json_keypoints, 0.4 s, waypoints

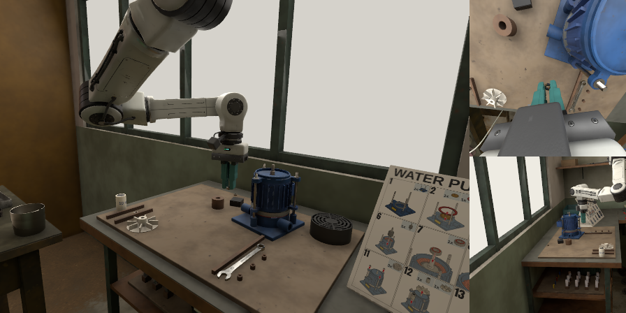R 533 165 147, 0 0 -100, 60 -80 0, 12. Base. Camera 114 -444 378, 57 80 -20, 82 -58 4
{"arm": {"points": [532.7, 164.8, 267.2, 523.7, 177.9, 147.2, 542.7, 152.6, 147.2]}, "base": [0.0, 0.0, 0.000]}

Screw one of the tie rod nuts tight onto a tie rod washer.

{"arm": {"points": [565.4, 136.1, 327.1, 555.1, 137.4, 207.1, 575.4, 134.8, 207.1]}, "base": [0.2, 0.3, 0.000]}
